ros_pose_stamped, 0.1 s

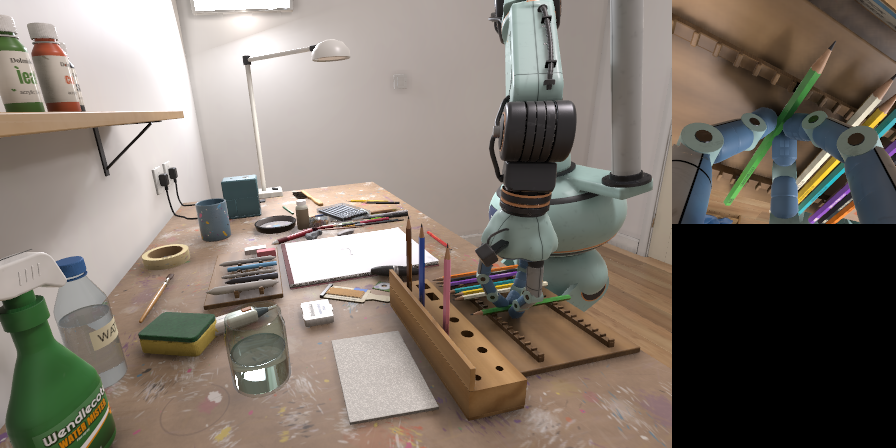R 339 460 28, -1 -10 -100, -1 -100 10, 4, tips 0 -14 149, 7 4 146, -7 4 146. Base. Camera 669 903 328, -16 -94 -30, -98 19 -7
pose: {position: {x: 0.3386, y: 0.4604, z: 0.0278}, orientation: {x: 0.999, y: -0.003, z: -0.003, w: 0.050}}
gripper: {position: 0.0038}
thumb: {thumb_x: 0.0000, thumb_y: -0.0142, thumb_z: 0.1487}
index: {index_x: 0.0066, index_y: 0.0042, index_z: 0.1460}
middle: {middle_x: -0.0065, middle_y: 0.0042, middle_z: 0.1461}
base: {forward: 0.0000, left: 0.0000, turn_left: 0.000}

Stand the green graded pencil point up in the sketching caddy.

pose: {position: {x: 0.3386, y: 0.4603, z: 0.0274}, orientation: {x: 0.999, y: -0.003, z: -0.003, w: 0.050}}
gripper: {position: 0.0000}
thumb: {thumb_x: 0.0000, thumb_y: -0.0042, thumb_z: 0.1446}
index: {index_x: 0.0006, index_y: -0.0041, index_z: 0.1412}
middle: {middle_x: -0.0005, middle_y: -0.0055, middle_z: 0.1412}
base: {forward: 0.0001, left: 0.0000, turn_left: 0.000}
